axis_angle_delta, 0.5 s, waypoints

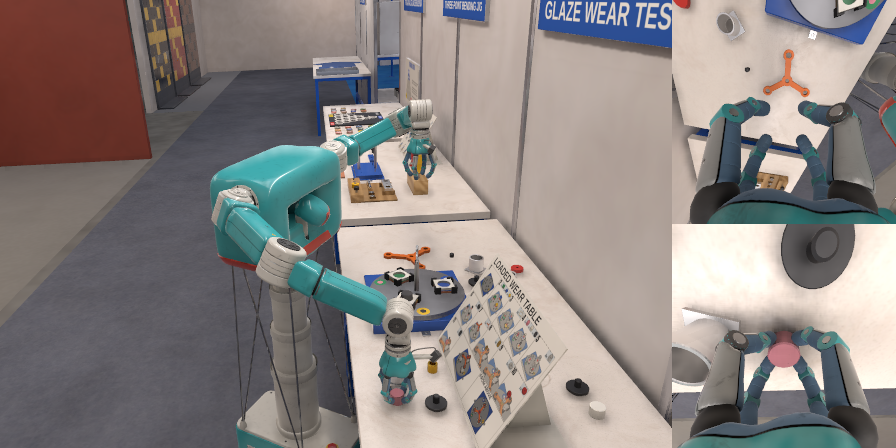R 568 -376 20, -1 -1 -100, -26 -97 1, 28, tips 0 -20 122, 20 0 122, 0 21 123, -21 0 122. L 346 329 334, 0 1 -100, 2 -100 -1, 46, tips 0 30 124, 29 0 123, 0 -29 123, -30 0 123. Base. Camera 978 -1339 897, -46 80 -38, 87 49 -4

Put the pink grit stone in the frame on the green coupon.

right position: -2.8 4.0 7.9; rotation: -0.04 -0.83 0.56 0.2; gripper: 1.3; thumb: 0.0 1.6 -0.8; index: -2.2 0.0 -1.2; middle: 0.0 -2.3 -1.2; ring: 2.3 0.0 -1.2
left position: 0.0 0.0 0.1; rotation: -0.68 0.20 0.70 0.8; gripper: 4.6; index: 0.1 0.0 0.0; middle: 0.0 -0.1 0.0; ring: 0.0 0.0 0.0
base: 0.0 0.0 0.0
